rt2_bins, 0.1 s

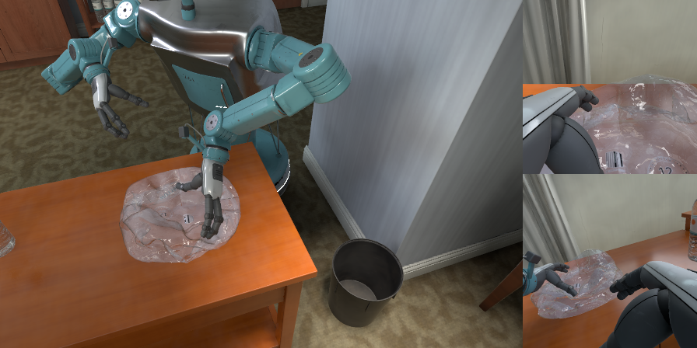R 494 -15 806, -20 76 -62, 97 22 -5, 96, tips 15 -12 123, 21 106 124, 4 106 125. L 632 232 704, 58 -39 -71, -56 -83 0, 96, tips 15 37 106, 21 -130 107, 4 -131 108. Camera 1046 625 1401, -63 -31 -72, -45 90 1

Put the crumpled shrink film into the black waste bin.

0 128 128 128 128 128 128 0 128 128 128 128 128 128 128 128 128 128 128 127 128 128 128 0 128 128 128 128 128 128 128 128 128
